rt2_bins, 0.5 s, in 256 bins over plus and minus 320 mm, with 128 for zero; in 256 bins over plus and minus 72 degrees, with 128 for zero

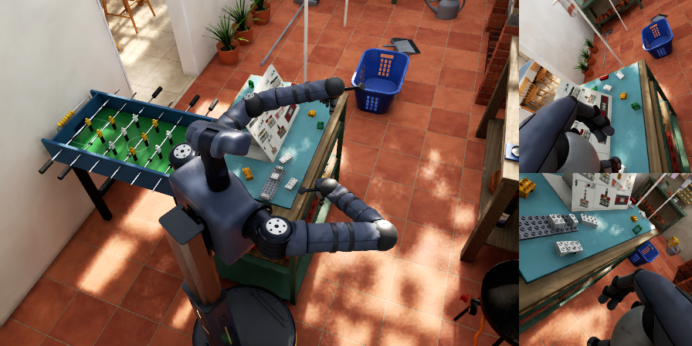R 474 -58 999, 1 1 -100, 65 76 1, 44, tips 15 17 124, 24 77 126, 6 76 125, -10 40 66, -21 39 59. L 680 88 1273, 1 3 -100, -64 -77 -3, 27, tips 15 -26 125, 23 -68 125, 7 -68 126, -10 -40 66, -22 -39 60. Base. Camera -373 -751 2437, 40 51 -76, 73 -68 -7

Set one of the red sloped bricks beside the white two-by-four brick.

0 128 128 128 128 128 128 137 128 128 128 128 128 128 128 128 128 128 128 128 128 128 128 114 166 128 127 129 109 55 128 138 128 128 118 128 128 118 128 128 128 128 128 128 128 128 128 128
